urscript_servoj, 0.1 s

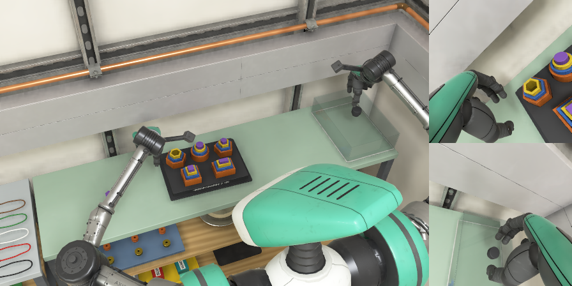R joints 110 72 -69 93 66 -89 42, 591 -439 998, 0 0 -100, 90 -44 0, 45, tips 15 17 124, 23 77 125, 6 77 125, -10 40 66, -21 39 59. L joints 97 48 -67 100 59 -74 39, 647 166 915, 9 0 -100, -98 17 -9, 39, tips 15 -19 125, 24 -73 126, 6 -74 125, -10 -40 61, -21 -40 56. Torso joints 132. Base. Camera -303 346 1975, 64 -24 -73, -36 -93 0
servoj([1.9276, 1.2563, -1.2012, 1.6229, 1.1600, -1.5474, 0.7398]) # right
rq_move(136) # right
set_thumb([0.015, 0.017, 0.124]) # right
set_index([0.023, 0.077, 0.125]) # right
set_middle([0.006, 0.077, 0.125]) # right
set_ring([-0.010, 0.040, 0.066]) # right
set_little([-0.021, 0.039, 0.059]) # right
servoj([1.6916, 0.8391, -1.1778, 1.7374, 1.0338, -1.2910, 0.6867]) # left
rq_move(151) # left
set_thumb([0.015, -0.019, 0.125]) # left
set_index([0.024, -0.073, 0.126]) # left
set_middle([0.006, -0.074, 0.125]) # left
set_ring([-0.010, -0.040, 0.061]) # left
set_little([-0.021, -0.040, 0.056]) # left
set_torso([0.132])
set_base([0.000, 0.000, 0.0000])

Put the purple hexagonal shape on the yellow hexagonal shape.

servoj([1.8832, 1.2553, -1.2344, 1.5331, 1.0944, -1.4800, 0.7818]) # right
rq_move(134) # right
set_thumb([0.015, 0.016, 0.124]) # right
set_middle([0.006, 0.077, 0.126]) # right
set_little([-0.021, 0.039, 0.060]) # right
servoj([1.6331, 1.0161, -1.1098, 1.7715, 1.2032, -1.1941, 0.4354]) # left
set_thumb([0.015, -0.020, 0.125]) # left
set_index([0.023, -0.074, 0.126]) # left
set_ring([-0.010, -0.040, 0.065]) # left
set_little([-0.021, -0.040, 0.058]) # left
set_torso([0.133])
set_base([0.000, 0.000, -0.0002])
